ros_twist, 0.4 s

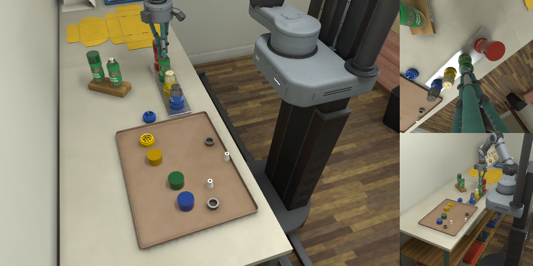R 402 -333 139, 0 -1 -100, 1 -100 1, 12. Base. Camera 588 718 766, -21 -67 -71, -95 31 0

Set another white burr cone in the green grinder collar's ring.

twist: {linear: {x: 0.000, y: 0.001, z: -0.017}, angular: {x: 0.00, y: 0.00, z: 0.00}}
gripper: {position: 0.000}
cmd_vel: {linear: {x: 0.000, y: 0.000}, angular: {z: 0.000}}
